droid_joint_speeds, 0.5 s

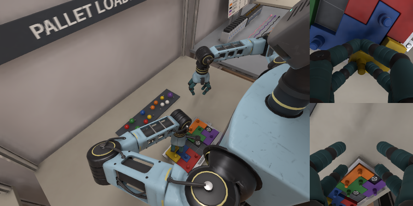R joints 56 71 -67 127 -104 89 12, 374 -258 1010, 0 0 -100, -75 -67 0, 40, tips 19 -28 131, 19 28 131, -19 28 131, -19 -28 131. L joints 76 24 -111 121 -114 77 -141, 281 42 914, -2 3 -100, -45 89 4, 0, tips 19 3 130, 19 -6 130, -19 -12 130, -19 13 130. Torso joints 812. Base. Camera 92 326 1651, 49 -43 -76, -73 -68 -8

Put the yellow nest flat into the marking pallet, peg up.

[0.00, 0.00, 0.00, 0.00, 0.00, 0.00, 0.00, 0.64, 0.000, 0.000, 0.000, 0.000, 0.000, 0.000, 0.000, 0.000, 0.000, 0.000, 0.000, 0.000, -0.04, -0.01, -0.04, -0.05, -0.05, -0.04, -0.01, 1.00, 0.000, 0.000, 0.000, 0.000, 0.000, 0.000, 0.000, 0.000, 0.000, 0.000, 0.000, 0.000, 0.000, 0.000, 0.000, 0.000]
